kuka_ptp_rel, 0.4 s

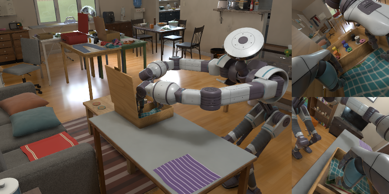R joints 115 68 -77 103 121 -79 -70, 649 -312 70, 0 0 -100, -21 98 0, 28, tips 21 34 153, 30 82 154, 6 83 154. L joints 129 5 -95 67 106 -51 -22, 828 -272 72, 1 0 -100, -20 98 0, 25, tips 21 -35 153, 30 -81 155, 6 -81 154. Torso joints 262. Base. Camera 1440 1294 915, -36 -84 -40, -91 41 -3

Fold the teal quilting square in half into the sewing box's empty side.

R: PTP_REL {A1 0.92, A2 0.07, A3 0.88, A4 -0.38, A5 0.65, A6 -1.60, A7 0.55}
R: GRIP(39.0)
R: SET_thumb({thumb_x -0.1, thumb_y -5.3, thumb_z 0.0})
R: SET_index({index_x 0.0, index_y 5.0, index_z 0.0})
R: SET_middle({middle_x 0.0, middle_y 5.6, middle_z 0.0})
L: PTP_REL {A1 1.30, A2 -0.64, A3 -0.04, A4 -0.89, A5 1.38, A6 -0.68, A7 -0.21}
L: GRIP(33.6)
L: SET_thumb({thumb_x -0.2, thumb_y 4.1, thumb_z 0.0})
L: SET_index({index_x 0.0, index_y -3.0, index_z 0.0})
L: SET_middle({middle_x 0.0, middle_y -4.8, middle_z 0.0})
SET_torso({t1 0.9})
